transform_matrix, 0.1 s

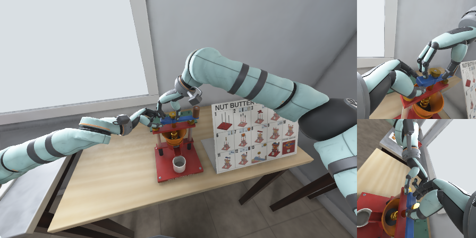R 474 94 1092, 0 0 -100, 16 99 0, 36, tips 10 13 105, 18 62 105, 3 62 105. L 475 129 1066, 21 -83 -52, -98 -19 -10, 12, tips 12 -23 104, 13 -57 105, 5 -38 52. Base. Head 8 33. Camera 158 13 1363, 75 11 -66, 13 -99 -2
right matrix: -0.987 0.159 0.001 0.474 0.159 0.987 0.001 0.094 -0.001 0.001 -1.000 1.092; gripper: 0.036; thumb: 0.010 0.013 0.105; index: 0.018 0.062 0.105; middle: 0.003 0.062 0.105
left matrix: 0.014 -0.977 0.214 0.475 -0.527 -0.189 -0.829 0.129 0.850 -0.102 -0.517 1.066; gripper: 0.012; thumb: 0.012 -0.023 0.104; index: 0.013 -0.057 0.105; middle: 0.005 -0.038 0.052
base: 0.000 0.000 0.000
head: 0.136 0.573

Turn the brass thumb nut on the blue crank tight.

right matrix: -0.987 0.161 -0.003 0.482 0.161 0.987 0.001 0.078 0.003 0.001 -1.000 1.092; gripper: 0.032; thumb: 0.013 0.017 0.105; middle: 0.003 0.063 0.105
left matrix: 0.013 -0.977 0.214 0.473 -0.527 -0.189 -0.829 0.129 0.850 -0.102 -0.517 1.066; gripper: 0.000; thumb: 0.012 -0.032 0.101; index: 0.014 -0.047 0.103; middle: 0.005 -0.037 0.053
